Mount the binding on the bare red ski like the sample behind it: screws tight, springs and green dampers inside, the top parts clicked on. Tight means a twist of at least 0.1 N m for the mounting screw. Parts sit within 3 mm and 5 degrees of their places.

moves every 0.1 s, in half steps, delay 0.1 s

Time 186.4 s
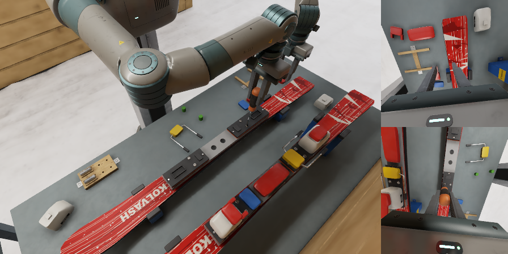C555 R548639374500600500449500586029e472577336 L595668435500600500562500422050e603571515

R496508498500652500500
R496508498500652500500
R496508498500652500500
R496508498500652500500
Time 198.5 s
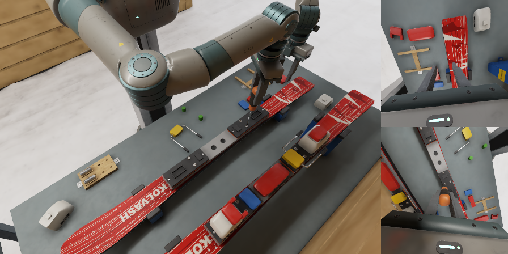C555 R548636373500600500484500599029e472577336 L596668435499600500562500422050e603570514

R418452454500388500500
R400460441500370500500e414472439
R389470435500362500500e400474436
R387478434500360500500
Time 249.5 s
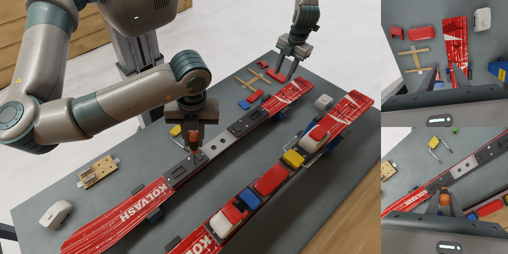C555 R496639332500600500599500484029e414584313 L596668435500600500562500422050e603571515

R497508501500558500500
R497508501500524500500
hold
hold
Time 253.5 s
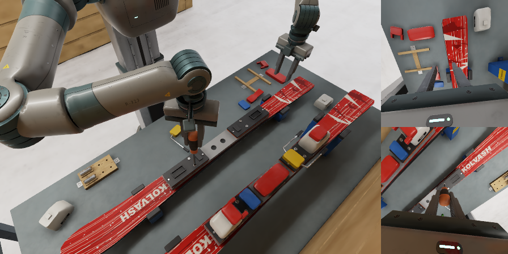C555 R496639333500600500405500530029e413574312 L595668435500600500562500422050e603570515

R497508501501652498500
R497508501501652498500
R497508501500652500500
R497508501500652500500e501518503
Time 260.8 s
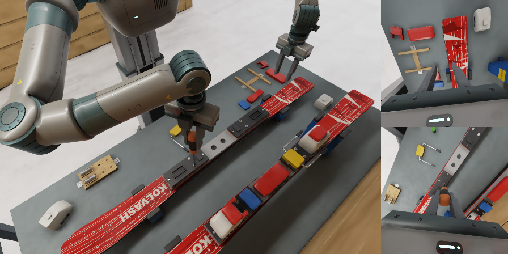C555 R495639332500600500588500452029e414586314 L595668435500600500562500422050e603570514

hold
hold
R497500501500488500500
R497492501500468500500e502484496
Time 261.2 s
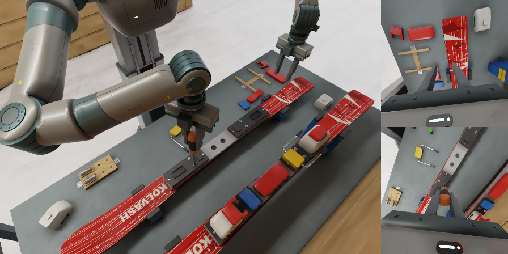C555 R495639332500600500587500451029e414586314 L595668435500600500562500422050e603570514

R497490501501428498500e497462492
R497490501501392498500e497460492
R497492501499366497500e496466494
R496494503500356500500e502478496
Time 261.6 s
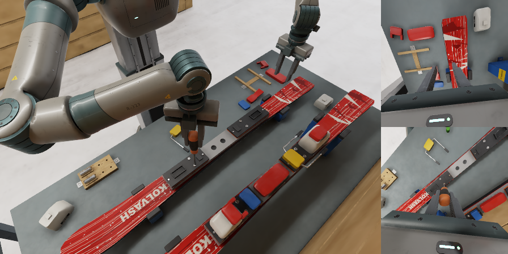C555 R496638332500600500600500502029e413580312 L596668435500600500562500422050e603570515

R497496501500352500500
R497498501499352502500
R497498501500350500500
R499498502498350499500
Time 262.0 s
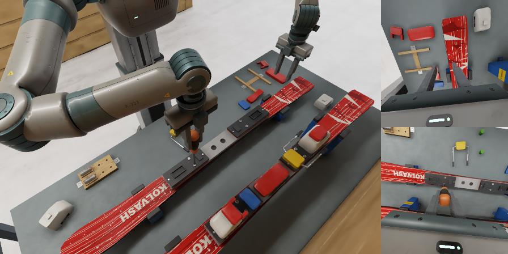C555 R496638332500600500565500576029e413578312 L596668435500600500562500422050e603570515

R497498501500350500500e505484498
R496498503498350499500
R496498503500350500500
R496498503500350500500
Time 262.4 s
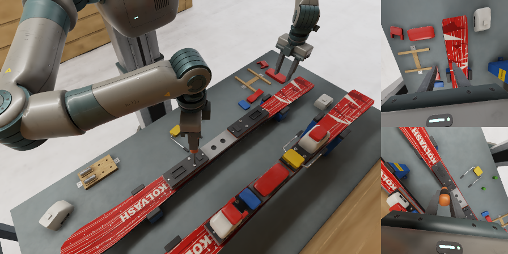C555 R496638332500600500496500600029e413576312 L595668435500600500562500422050e603570515

R497498501500350500500
R497498501498350499500e503488499
R497498501498350499500
R496498500498350499500
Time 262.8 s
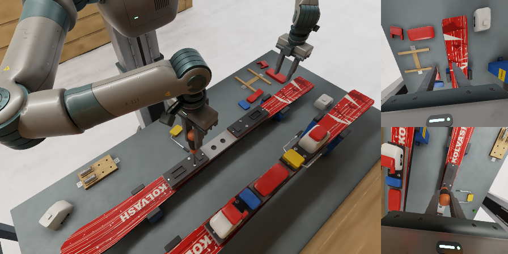C555 R496638333500600500415500553029e413574312 L596668435500600500562500422050e603570515

R496498500500350500500
R496498500500350500500
R497498501500350500500e503490499
R497498501500350500500
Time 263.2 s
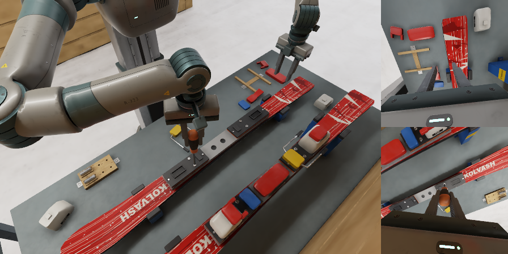C555 R495638333500600500404500471029e413573311 L595668435500600500562500422050e603570515

R497498501500350500500
R496500500500360500500
R496508500500412500500
R496516500500476500500
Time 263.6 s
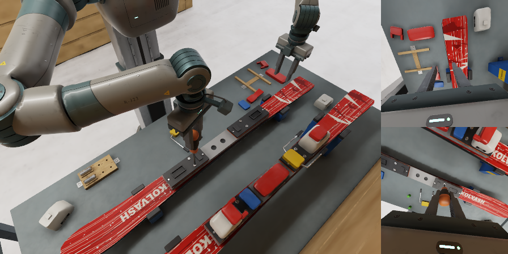C555 R495638332500600500447500415029e413572311 L596668435500600500562500422050e603570515

R497516501500548500500e500506500
R497510501500598500500
R497510501500628500500
R497510501501640498500
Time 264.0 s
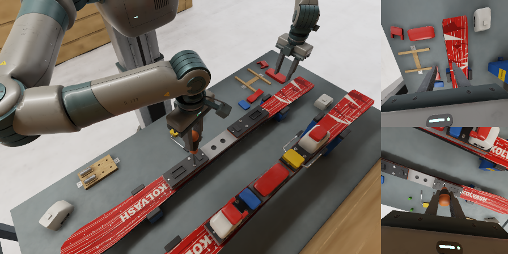C555 R495639332500600500428500431029e413572311 L595668435500600500562500422050e603570515

R497510501501644498500
R497510501501646498500
R499510502501646498500
R499510502501646498500e505514503
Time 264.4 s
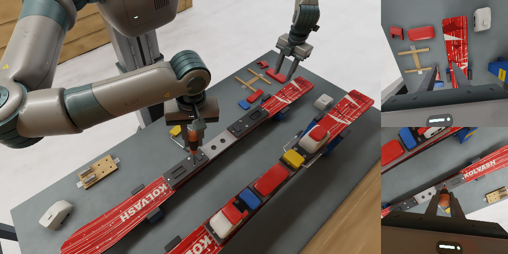C555 R495639332500600500400500504029e413574312 L595668435500600500562500422050e603570514

R499510502500646500500
R499510502501646498500
R497510501501646498500
R497510501501646498500
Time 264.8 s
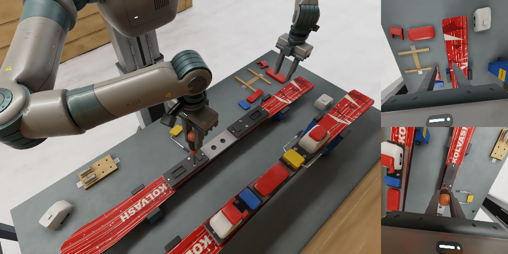C555 R496639333499600500443500582029e413576312 L595668435500600500562500422050e603570514

R497510501501646498500
R497510501501640498500e501516503
R497510501501602498500
hold
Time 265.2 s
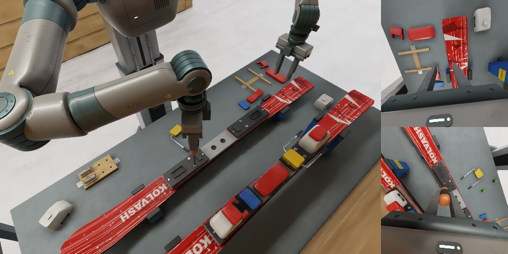C555 R496639333500600500516500599029e413578312 L595668435500600500562500422050e603570515

hold
hold
hold
hold
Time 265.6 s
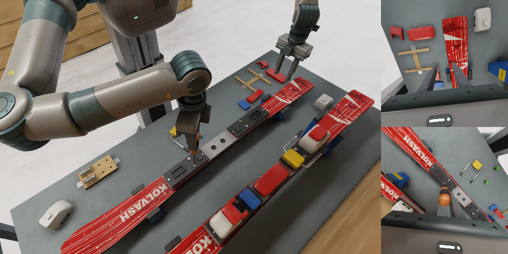C555 R496639332500600500525500597029e413578312 L595668435500600500562500422050e603571515

R497510501501536498500
R497510501501570498500
R497510501501596498500
R497510501501598498500
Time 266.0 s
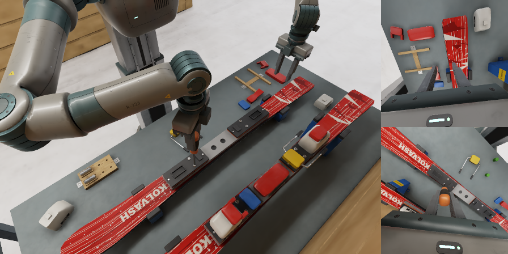C555 R496639332500600500552500586029e413579312 L595668435500600500562500422050e603571515

R497510501500574500500
hold
hold
hold
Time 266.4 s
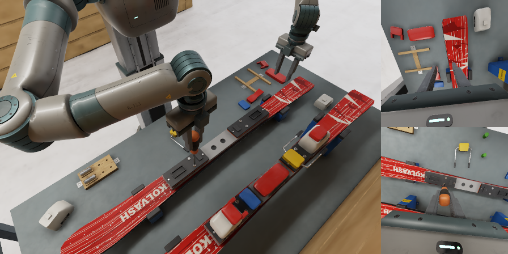C555 R496639332499600500576501566029e414580313 L595668435500600500562500422050e603570515

hold
hold
R496510500501536498500
R496510500501570498500
R496510500501596498500e496514503
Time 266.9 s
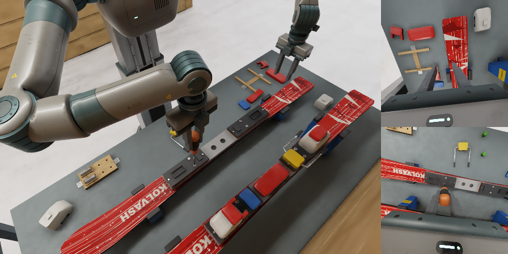C555 R496639332499600500578501562029e414581313 L595668435500600500562500422050e603570515

R497510501501598498500e501510503
R497510501500574500500e499510502
hold
hold
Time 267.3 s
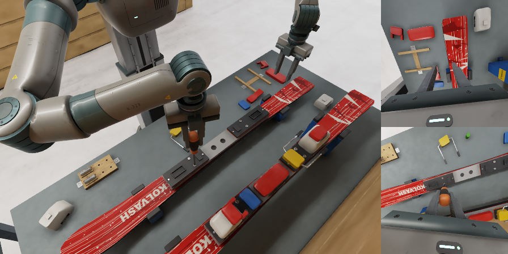C555 R496639332500600500599500514029e414582313 L595668435500600500562500422050e603570514

hold
hold
hold
R496510500499536497500
